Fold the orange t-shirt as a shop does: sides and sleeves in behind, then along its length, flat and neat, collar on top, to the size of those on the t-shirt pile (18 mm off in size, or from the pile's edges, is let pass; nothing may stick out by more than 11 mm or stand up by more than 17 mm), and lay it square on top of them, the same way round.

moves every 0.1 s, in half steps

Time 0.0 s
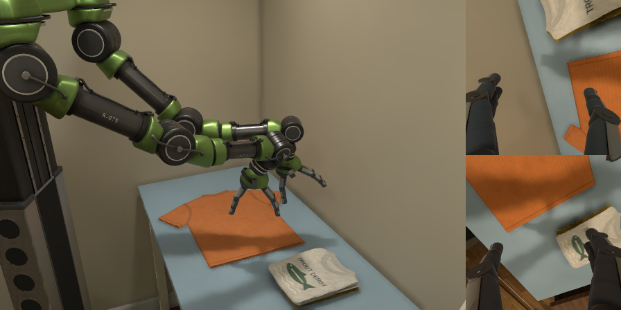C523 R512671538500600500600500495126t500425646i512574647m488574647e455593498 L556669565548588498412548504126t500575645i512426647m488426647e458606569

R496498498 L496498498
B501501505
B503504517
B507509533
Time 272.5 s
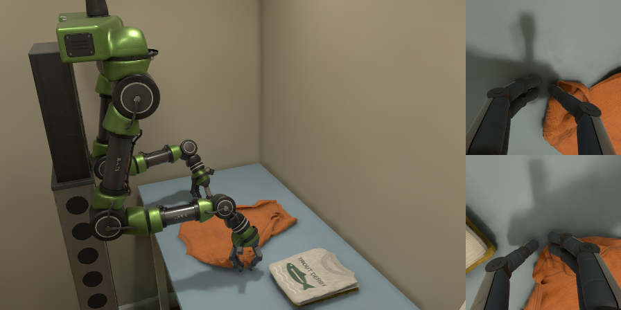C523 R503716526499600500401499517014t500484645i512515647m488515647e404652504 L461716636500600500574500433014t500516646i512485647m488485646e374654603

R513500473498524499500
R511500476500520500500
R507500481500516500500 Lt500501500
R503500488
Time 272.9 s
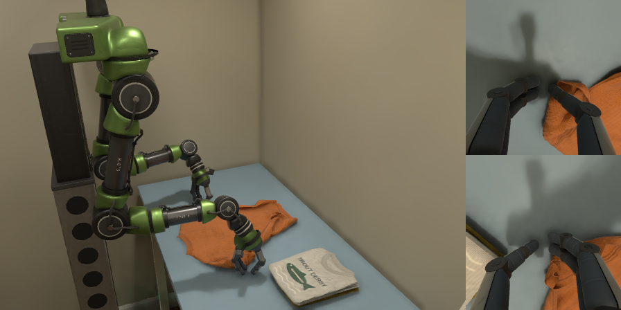C523 R506716521500600500405500531014t500484645i512515647m488515647e406653506 L461716636500600500574500433014t500516645i512485647m488485646e374654603

R501500494500506500500
hold
hold
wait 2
R500496500 L497498501
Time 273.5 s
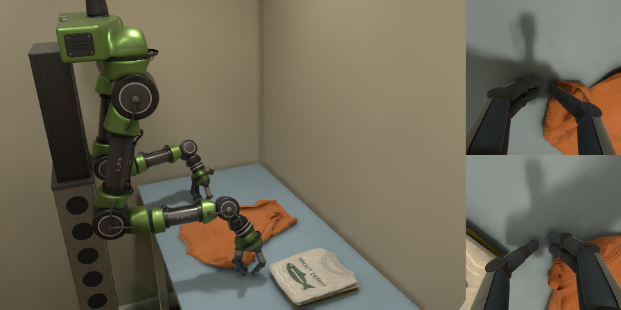C523 R506716520500600500406500534014t500484645i512515647m488515647e406653506 L461716636500600500574500433014t500516645i512485647m488485646e374654604

R500492500 L497494501
R497484501 L497486501
R497478501 L500478500
R495470502 L500468500t500499500
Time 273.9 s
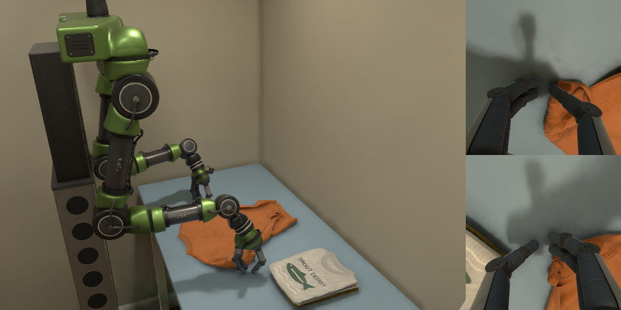C523 R506714520500600500406500534014t500484645i512515647m488515647e406653506 L460714636500600500575500433014t500517645i512485647m488485646e373654603

R495464502 L498462499
R493458506 L498458499499500502500
R492454507498500499500t500497500i500502500m500502500 L499454497t500502500i500498500m500498500
R489454515 L501452494500498500500
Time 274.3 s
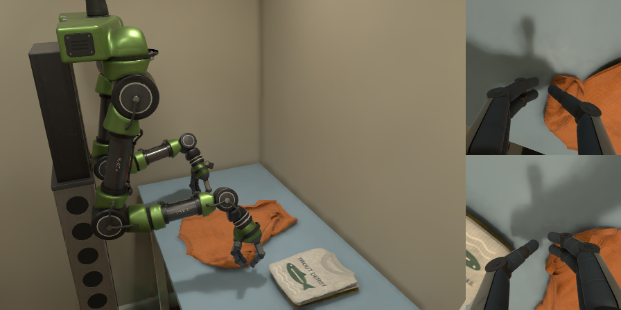C523 R505707521500600500406500534015t500484645i512516647m488515647e405653505 L460708636500600500574500433014t500516645i512485647m488485646e374654603

R488454521500496500500t500496500i500504500m500504500 L501452487500496500500t500504500i500496500m500496500
R484454530500494500500t500496500i500505500m500505500 L502454481500492500500t500505500i500495500m500495500
R480452539500492500500t500496500 L505454474500490500500
R475452548500490500500t500492500i500507500m500508500 L508452468500488500500t500508500i500492500m500492500
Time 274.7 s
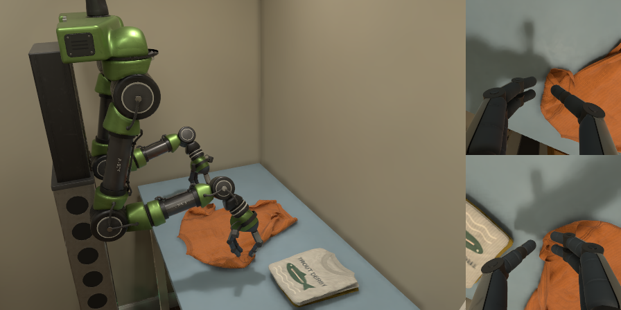C523 R503700526500600499405501531024t500479645i512520647m488520647e405652503 L461700633500600500577500436024t500521645i512480647m488480646e372654604

R475452554500488500500t500496500i500504500m500504500 L511452463498486499500t500504500i500496500m500496500
R472454560502486501500t500489500i500511500m500511500 L510452459498484499500t500511500i500489500m500489500
R472454564502486501500t500496500i500504500m500504500 L509454456500482500500t500503500i500496500m500496500
R473458563502486501500t500490500i500511500m500511500 L510458459500484500500t500510500i500489500m500489500
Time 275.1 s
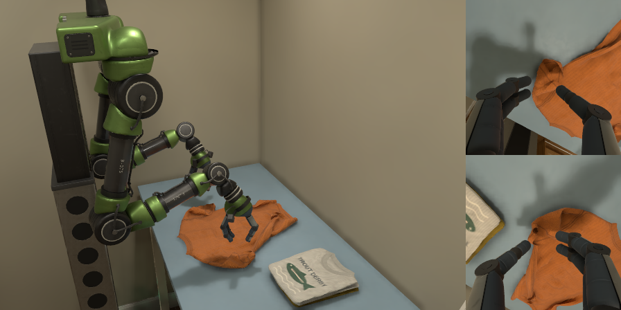C523 R498692536500600499403501524042t500470645i512529647m488529647e408653498 L463692627500600500582500443041t500530646i512472647m488471646e369653607

R475466554500488500500t500497500i500504500m500503500 L508466464500486500500t500503500i500497500m500497500
R481476542500490500500t500492500i500508500m500508500 L506476472498490499500t500509500i500491500m500492500
R487484527 L504484482500492500500t500506500i500494500
R493490515m500505500 L502490490m500495500
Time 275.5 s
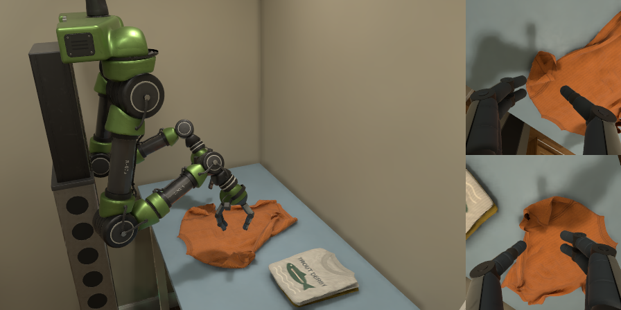C523 R495687544501600499402501518055t500463645i512536647m488535647e412653496 L464687622500600500586500449056t500537646i512464647m488465647e368653609

L500494496500498500500
hold
Ri500501500 L498500499
hold
hold
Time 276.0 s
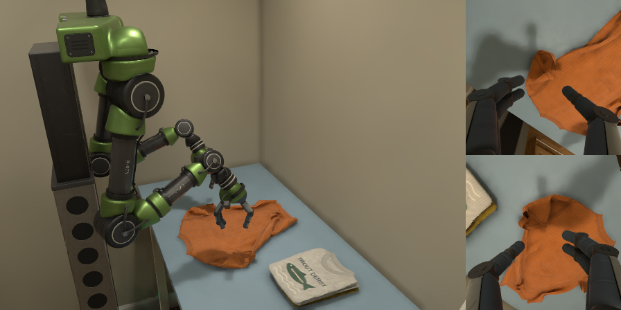C523 R495686544501600500402501518059t500461645i512538647m488538647e412653496 L464686621500600500587500450060t500539646i512462647m488462646e368653610

R500504500t500501500i500499500m500499500 L501504498500498500500t500499500i500501500m500501500
R501510498500498500500t500504500i500496500m500496500 L503510495500496500500t500496500i500504500m500504500
R503522497t500506499i500495499m500495499 L508522488500490500500t500493499i500505499m500505499
R503532497t500503500i500497500m500497500 L510532483500486500500t500497500i500503500m500503500
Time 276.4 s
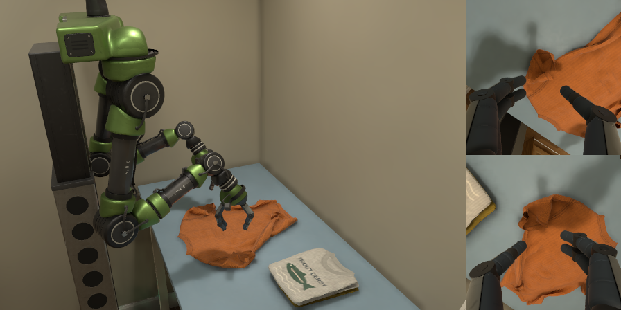C523 R495689544500600499401501517052t500465645i512534646m488534646e412653496 L465689620499600500588500453052t500535645i512466646m488466646e368653610

R504544495500498500500t500505500i500495500m500495500 L512544479500482500500t500495500i500505500m500505500
R506550496502496501500t500507499i500494499m500494499 L515550476501480498500t500494499i500505500m500505500
R507554494t500502500i500497500m500497500 L515554476501480498500t500497500i500503500m500503500
R506556496t500504500i500495500m500496500 L515556478501480498500t500495500i500505500m500504500
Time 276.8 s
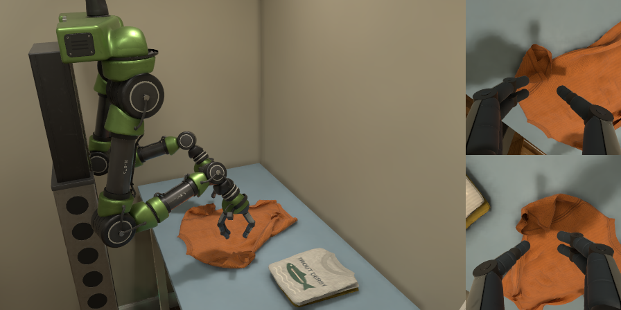C523 R497697544500600500401500515043t500470645i512530646m488530646e410653496 L468697616500600500593500463043t500530645i512470646m488470646e366653613

R504556495500498500500t500503501m500496501 L512556479500482500500i500505500m500504500
R504556495i500496500 L510556483500484500500t500496500m500504500
R504556495500498500500t500504500i500495500m500495500 L509556485500486500500t500496500i500505500m500504500
R503554497500498500500t500504499 L508556488501488498500t500496500i500504500m500504500
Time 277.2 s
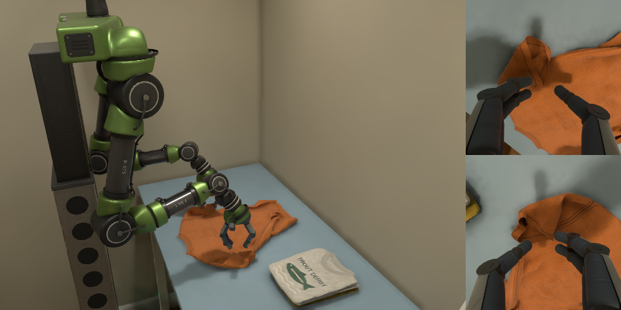C523 R497707543500600500401500514034t500474645i512525646m488525647e410653496 L469707613499600500596501472033t500525645i512475646m488475646e367653615

R503550499t500513496i500490498m500490497 L505552489501492498500t500499500i500501500m500501500
R501544498t500502500i500498500m500498500 L503544493499494497500t500493498i500505499m500505499
R500534500t500509498i500492498m500492498 L503532495t500499500i500501500m500502500
R499522497t500496502i500503501m500502501 L501522498t500496499i500504499m500503499
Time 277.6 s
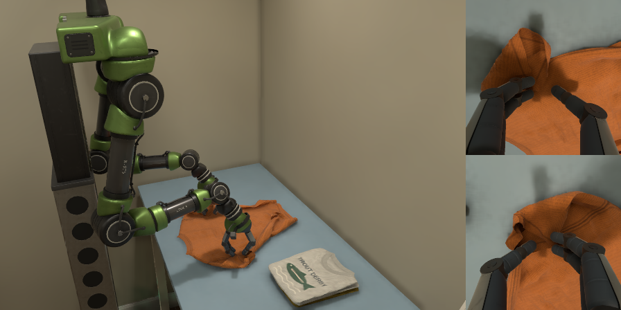C523 R498714543500600500401500514019t500482644i512518645m488519645e410653497 L470714612500600500597500476026t500521644i512478646m488478646e367653616

R500512496m500502501 L497512503t500502501i500499501m500500501
R501504489 L492504507
R501502478 L485502517500498500500i500499501
R504500469 L479500526
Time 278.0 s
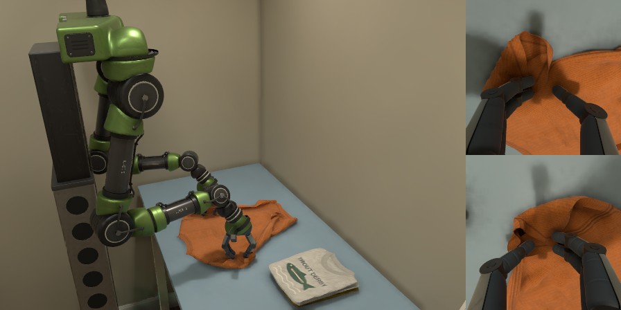C523 R498715541499600500401499514027t500478645i512522646m488521646e409653497 L469715614500600500597500476027t500523645i512478647m488478647e366653616

R504500458 L474500537500496500500
R506498450 L470500541i500499500
R505500447 L468500545502496501500
R506500445 L466500544502496501500
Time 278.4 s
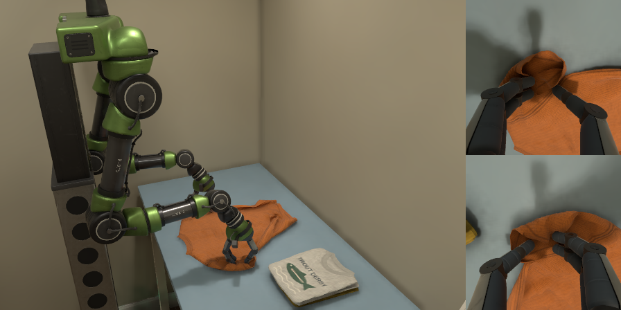C523 R499715532499600500401499514027t500477645i512522646m488522646e404652499 L464715621500600500598500478027t500523645i512478646m488478647e363651612

R506500445 L469500543500496500500
R506500448 L469502543500496500500
R504502449500502500500 L470502541500496500500
R504502449500504500500 L473502540500494500500
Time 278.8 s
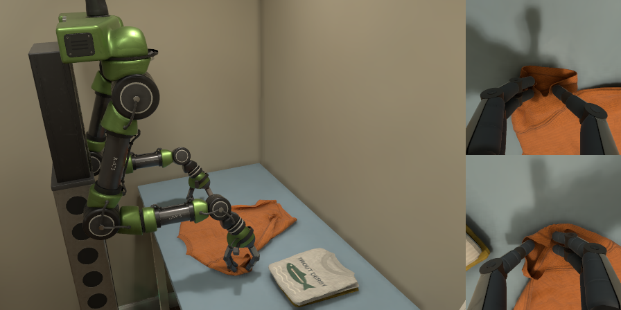C523 R500716524499600500401499514027t500477645i512522646m488522646e400651503 L459716628500600500598500481028t500523645i512478647m488478647e361650606

R505502452 L474502537
R507502452498504499500 L474502537
R506502459498504499500 L475502535502498501500
R502502472 L476502533
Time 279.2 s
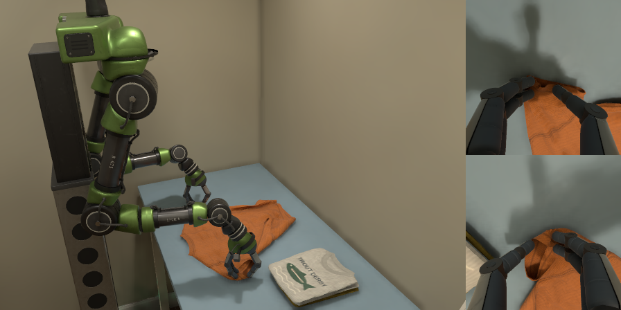C523 R501716517499600500401499516028t500477645i512522646m488522646e399651508 L456716633500600499598500482027t500523645i512478646m488479646e361649600

L485502524
hold
hold
Lm500497500
Lm500497500
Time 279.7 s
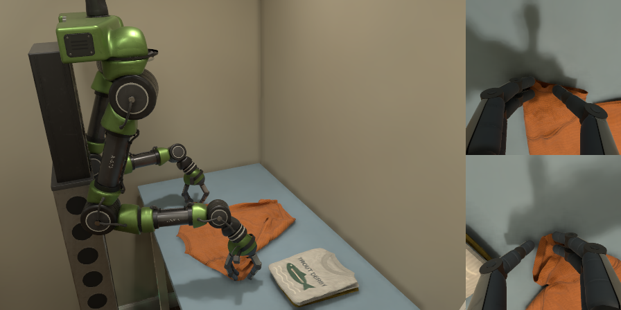C523 R501716515500600500401500517027t500477645i512522646m488522646e398651509 L454716636500600500599500483027t500523645i512478646m488479646e362649598

R500500500 Lm500497501
Lm500497501
hold
Lm500497501
R500498500
L499500502
R502496501 L499498502i500499501m500497502
R502492501 L500496500
R503490503 L502492501m500497501
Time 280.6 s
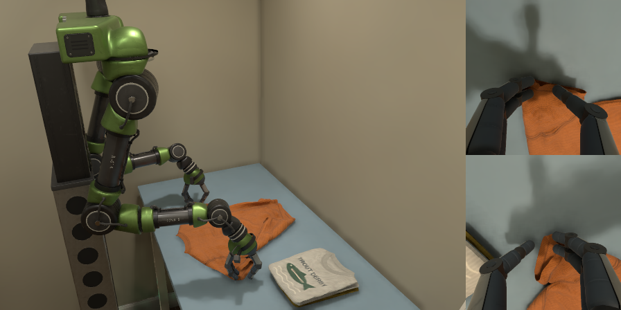C523 R501715515500600500401500517028t500477645i512522646m488522647e398651509 L454716637500600500599500483029t500523645i512477647m488477647e362649598

R503486503 L502490501
R504484506 L505486503
R507480508 L506484501i500501499m500500499
R509480509 L508482502m500502499
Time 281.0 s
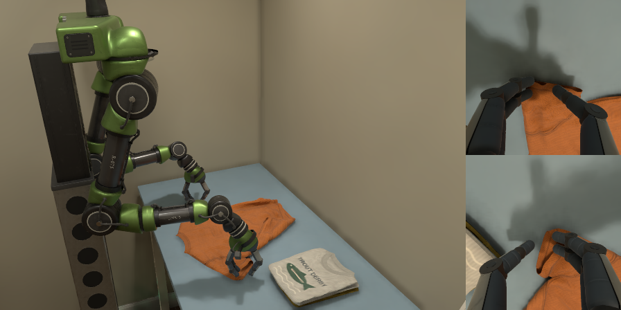C523 R502712516500600500401500517028t500477645i512522646m488522647e399651509 L455713637500600500599500483029t500523645i512478647m488476647e362650598

R510478511 L510480502
R512478512 L512478503
R513474515 L514476502
R516474514 L514476502
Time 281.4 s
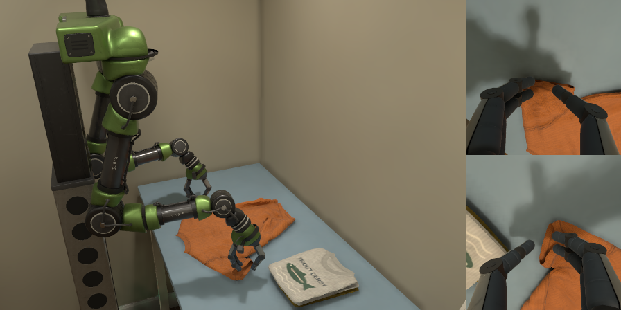C523 R504708518500600500401500517028t500477645i512522646m488522647e401652508 L457710637500600500599500483028t500523645i512478646m488477647e363650599

R516472518 L519476502
R519472526 L525474503
R524468538 L536470503
R532466550 L550468506
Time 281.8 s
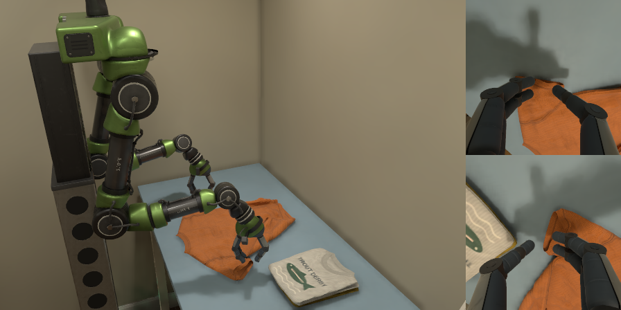C523 R508704523500600500401500517028t500477645i512522646m488522647e406653507 L461705638500600500599500483028t500523645i512478646m488477647e366652602

R539464564 L566464506
R545462578 L578462507
R552458592 L591458507
R557456601 L602456508
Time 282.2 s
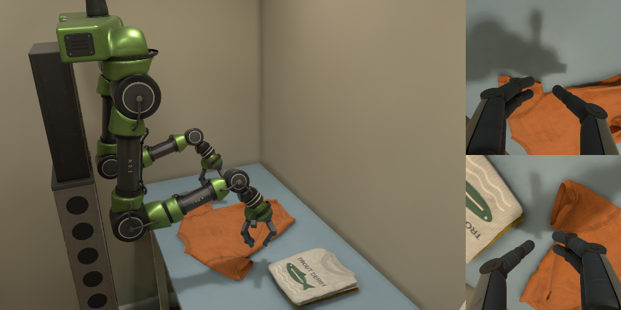C523 R516697536500600500401500517028t500477645i512522646m488522647e418656507 L475699639500600500599500483028t500523645i512478646m488477647e377655609

R558454608 L609454507
R559454611 L611452507
R555456605 L603456506
R548462591 L590460506
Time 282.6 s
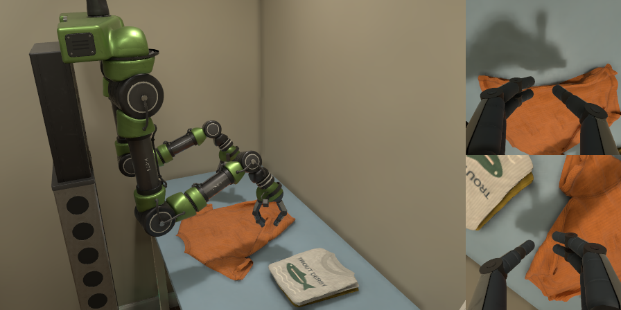C523 R526690554500600499401500517028t500477645i512522646m488522647e436657514 L494691640500600500599500483028t500523645i512478646m488477647e395657616

R536470570 L569470503
R522478548 L547478502
R512486527501500498500 L526486501
L511492501
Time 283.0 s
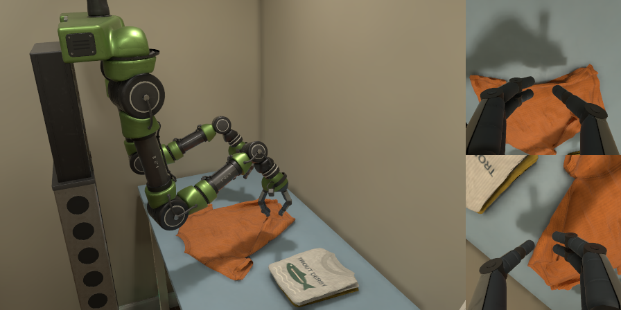C523 R531686563500600500401500517028t500477645i512522646m488522647e444656520 L502688640500600500599500483028t500523645i512478646m488477647e405657619

hold
R500498500
hold
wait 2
R500502504501504498500 L503502497t500501500i500499500
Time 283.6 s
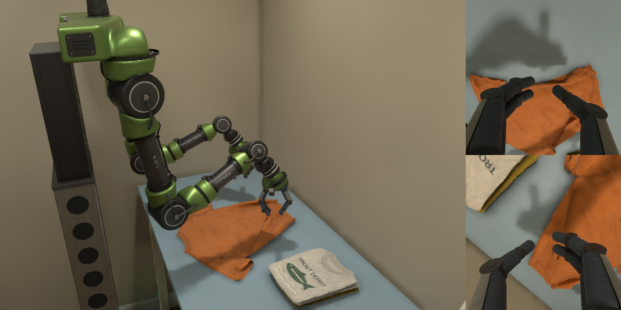C523 R531686563500600500401500517028t500477645i512522646m488522647e445656520 L502688640500600500599500483028t500523645i512478646m488477647e406657620

R502508514500506496500 L513508495t500504500i500497500m500497500
R505518531500510491500 L528518491
R508526545497516488500 L543528489t500504500i500496500m500496500
R513536559496520485500 L557538487t500504500i500495500m500496500
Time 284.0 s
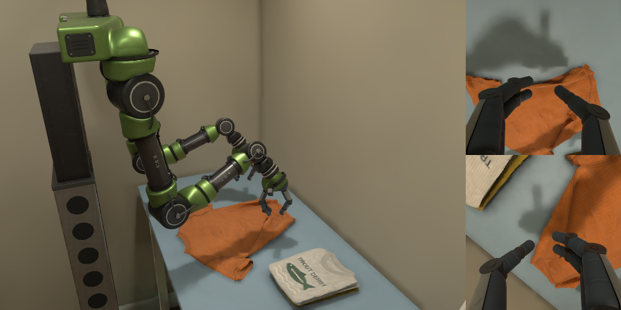C523 R532689567504600499403504522028t500477645i512522646m488522647e445656522 L506690639500600500599500483035t500527645i512475646m488475647e408656620

R513542568495524482500 L565544484t500504500i500495500m500496500
R514544570495524482500 L566546482t500505500i500495500m500495500
R511544567495522482500 L563544483i500496500m500496500
R510540560496518485500 L555542481t500504500i500496500m500496500
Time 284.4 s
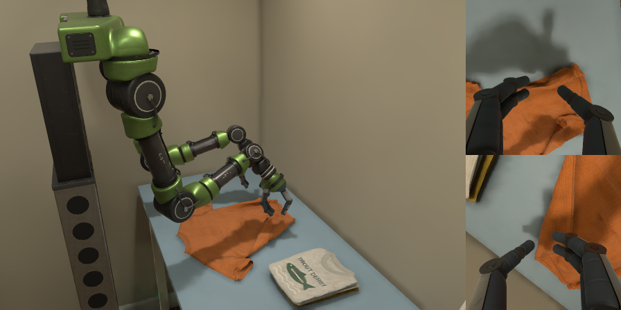C523 R535696579513599495408515535028t500477645i512522646m488522647e449655528 L518698637499600500599501483045t500532645i512470647m488470647e417655621

R505540551497514488500 L545540483t500502500
R503536541497510492500 L533536482
R501536531 L524534482
R497534525 L517532483
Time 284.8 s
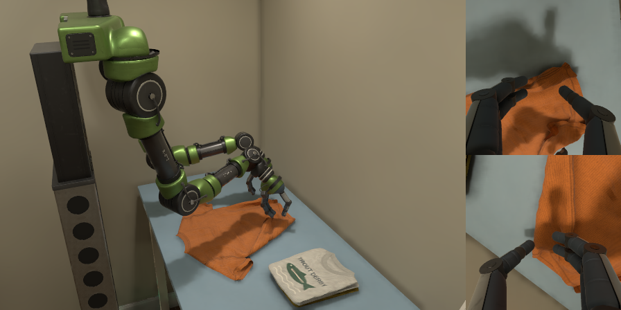C523 R536703586518598491411520541028t500477645i512522646m488522647e452653534 L525705634500600500599500483049t500533645i512467646m488467647e422653621

R497532521 L512530484
R496530518 L511528485
R495530515 L509528485
R496528514 L508526488
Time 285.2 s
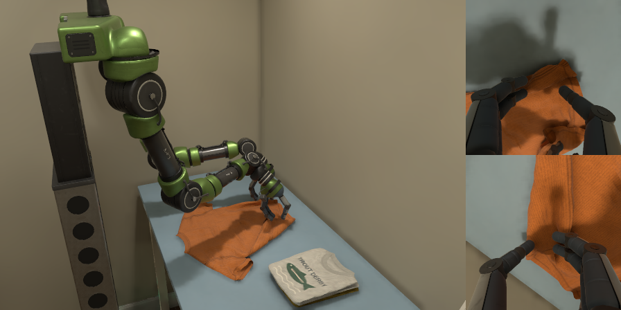C523 R536709590519598491411521541028t500477645i512522646m488522647e454652537 L527710631500600500599500483049t500533645i512467646m488467647e424653621

R497526512 L507524490
R497522507 L504520491
R496518505 L503516493
R497512501 L500510496
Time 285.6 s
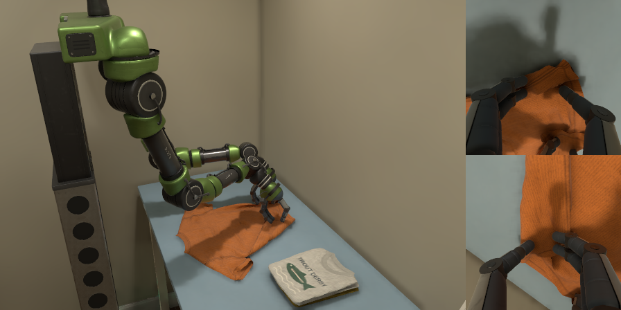C523 R536713592518598491411520541028t500477645i512522646m488522647e454651538 L528714630500600500599500483049t500533645i512467646m488467647e425652620

hold
R501502498 L498502499
R502500496 L497500501
R505500494 L497500503
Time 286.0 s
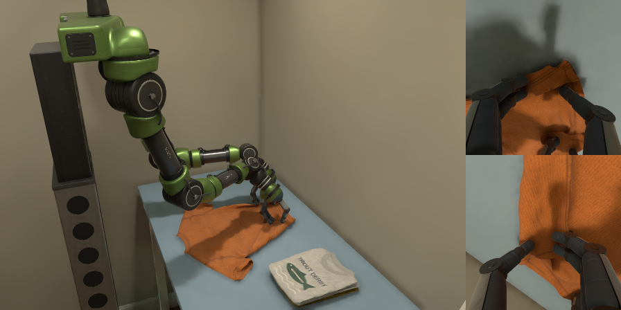C523 R536714592518598491411520541027t500477645i512522646m488522647e455651538 L528715630500600500599500483049t500533645i512467646m488467647e425652621

R510500489 L497498507
R516500485 L496498509
R520500481 L495498511
R523498478i500500501 L494500513
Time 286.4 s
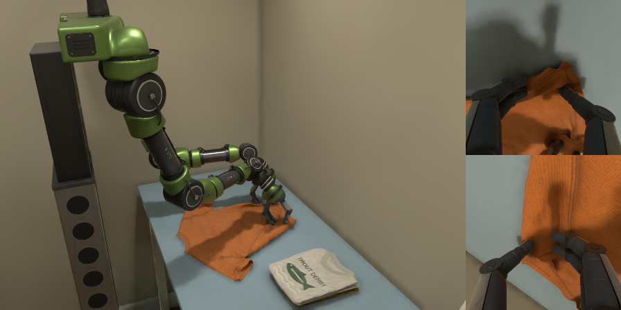C523 R538714590518598491411520541028t500477645i512522646m488522647e455651538 L528715631500600500599500483049t500533645i512467646m488467647e425652621

R525498474 L493500515
R528498473 L492498516
R528500473 L492498516
R528500473 L492498516
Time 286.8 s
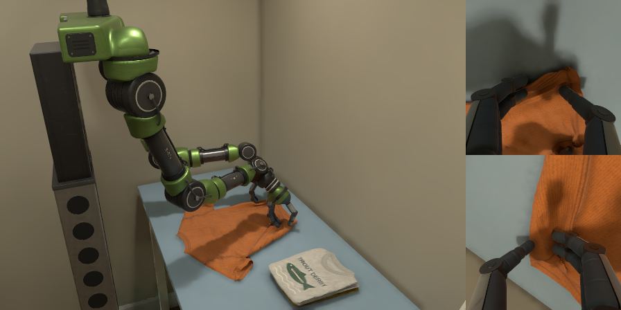C523 R543714585518598491411520541028t500477645i512523647m488522647e457651537 L527715634500600500599500483049t500533645i512467646m488467647e424652622

R528500473 L491500515
R529500471 L491500515
R529500471i500499499 L492500516
R529500471 L492498516
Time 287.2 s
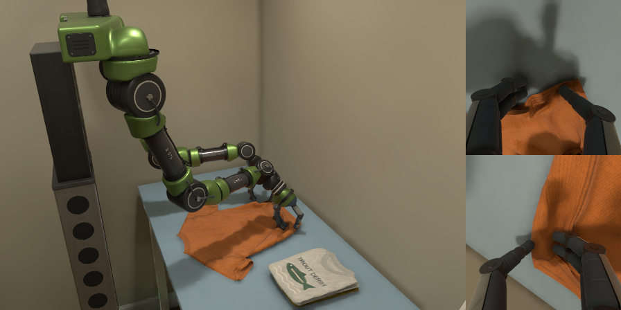C523 R548714581518598491411520541028t500477645i512522647m488522647e458651535 L525715637500600500599500483049t500533645i512467646m488467647e423653622

R529500471 L492498516
R529500471 L492498516
R529498471 L492498516
R529498471 L492498516
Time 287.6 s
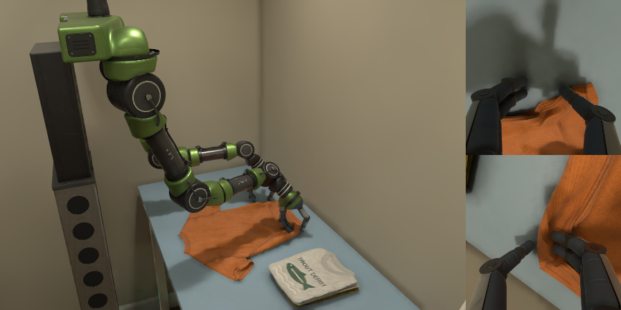C523 R553714576518598491411520541027t500477645i512522646m488522647e460651535 L524715640500600500599500483049t500533645i512467646m488467647e423653623

R529500471 L492500516
R529500471 L492500516
R529500471 L492500516
R530500472 L492500516
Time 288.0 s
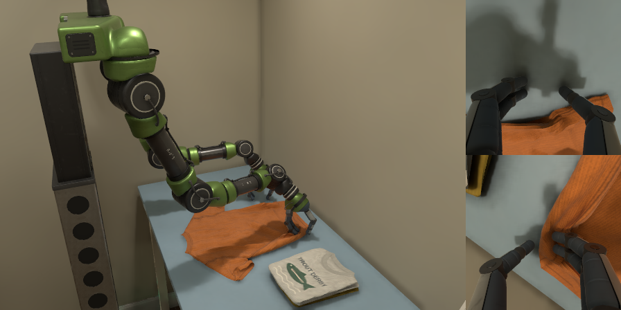C523 R558714571518598491411520541027t500477645i512522646m488522647e462650534 L523716643500600500599500483049t500533645i512467646m488467647e423653624

R529500471 L494500517
R529500471i500500501 L492500516
R528500473 L492500516
R525502474 L493500515
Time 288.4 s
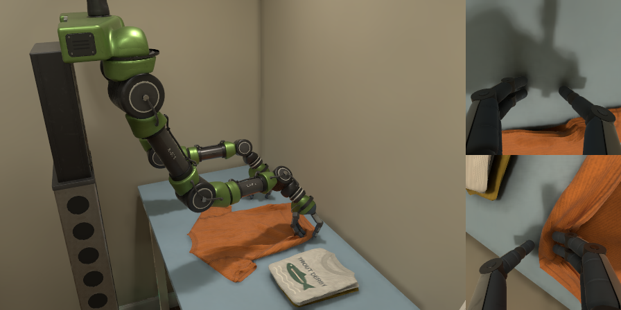C523 R563714567518598491411520541028t500477645i512522647m488522647e465649533 L522716646500600500599500483049t500533645i512467646m488467647e422653624

R523502475 L494500513
R519502478 L495500511
R515502483 L496498509
R510504489
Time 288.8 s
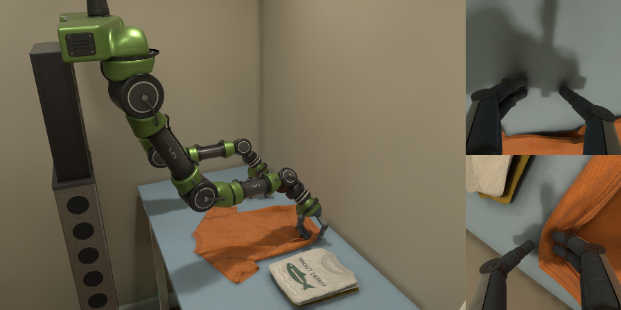C523 R567714563518598491411520541027t500477645i512522647m488522647e467649532 L522716648500600500599500483049t500533645i512467646m488467647e422653625

R506504492 L498498504
hold
hold
hold
R499502497
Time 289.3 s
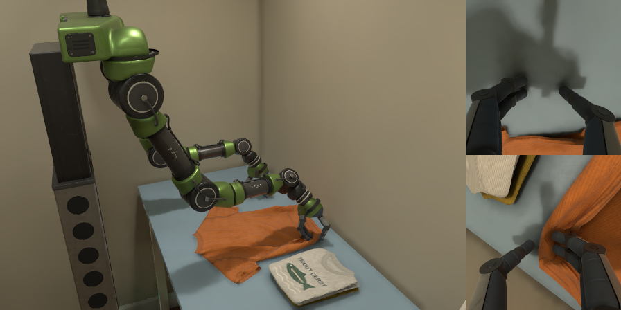C523 R568714562518598491411520541027t500477645i512522647m488522647e468648532 L522716649500600500599500483049t500533645i512467646m488467647e422653625

hold
Ri500501500m500501500
L498496499
L499488497
L500476496
L502458492
